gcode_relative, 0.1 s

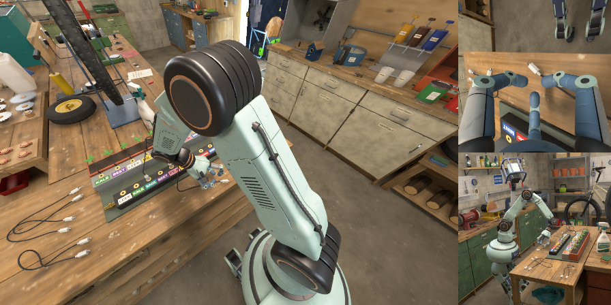R 332 10 929, -32 -52 -80, 42 68 -61, 25, tips 0 -20 133, 17 10 132, -18 10 133. Base. Camera 34 165 1510, 50 -37 -78, -60 -80 0

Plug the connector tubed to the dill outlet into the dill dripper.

G91 G1 X-2.2 Y-3.3 Z-1.0 A0.0 B0.0 C0.0 S24.8
